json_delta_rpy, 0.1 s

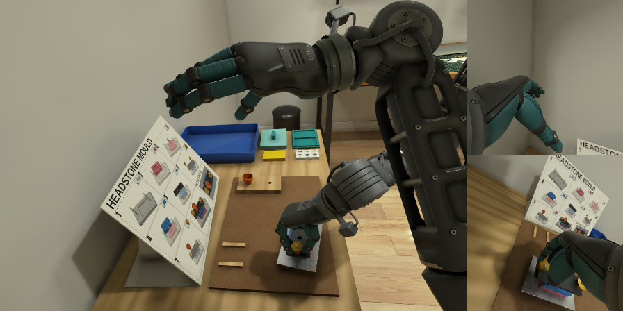R 448 -75 897, 1 1 -100, 95 -32 1, 16, tips 13 32 124, 28 61 125, 6 66 125, -10 43 56. L 559 31 1296, 81 -15 -57, -52 -64 -57, 96, tips 15 12 123, 21 -106 124, 4 -106 125, -13 -107 122. Camera 465 371 1435, 18 -83 -53, -98 -14 -13

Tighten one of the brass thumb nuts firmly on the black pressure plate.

{"right": {"grip": 0.22, "thumb": {"thumb_x": -0.3, "thumb_y": -1.9, "thumb_z": 0.1}, "index": {"index_x": 0.2, "index_y": 2.0, "index_z": 0.1}, "middle": {"middle_x": 0.4, "middle_y": 2.4, "middle_z": 0.1}}}
